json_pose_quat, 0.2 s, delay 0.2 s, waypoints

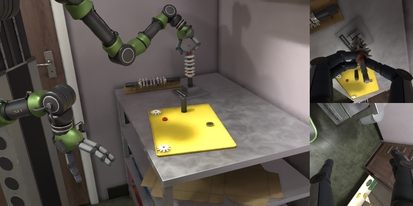R 304 -238 904, 57 -6 -82, 82 -7 57, 126, tips 0 -75 146, 12 74 147, -12 74 147. L 487 650 1022, 15 -1 -99, 99 -6 15, 12, tips 0 14 127, 12 -16 131, -12 -15 131. Base. Camera 699 -939 1435, -24 89 -39, 97 22 -7
{"right": {"position": [0.304, -0.238, 0.904], "rotation": [0.223, 0.704, 0.643, 0.200], "gripper": 0.126, "thumb": [0.000, -0.075, 0.146], "index": [0.012, 0.074, 0.147], "middle": [-0.012, 0.074, 0.147]}, "left": {"position": [0.487, 0.650, 1.022], "rotation": [0.054, 0.726, 0.683, 0.050], "gripper": 0.012, "thumb": [0.000, 0.014, 0.127], "index": [0.012, -0.016, 0.131], "middle": [-0.012, -0.015, 0.131]}, "base": [0.000, 0.000, 0.000]}

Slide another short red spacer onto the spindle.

{"right": {"position": [0.304, -0.239, 0.904], "rotation": [0.223, 0.704, 0.643, 0.201]}, "left": {"position": [0.487, 0.650, 1.021], "rotation": [0.053, 0.730, 0.680, 0.048], "gripper": 0.017, "thumb": [0.000, 0.017, 0.127], "index": [0.012, -0.019, 0.131], "middle": [-0.012, -0.018, 0.131]}, "base": [0.000, 0.000, -0.001]}
